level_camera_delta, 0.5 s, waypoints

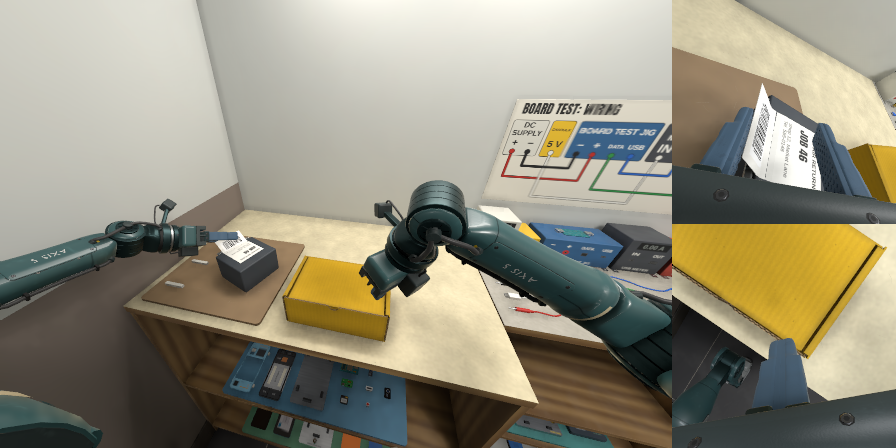R 80 321 293, -18 94 28, 84 0 55, 0. L -301 351 516, 66 41 63, 74 -45 -49, 54. Base. Camera 470, 0 51 86, 100 0 0

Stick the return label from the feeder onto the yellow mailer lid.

R500500500500500500501 L504504498499501499446 B500500500
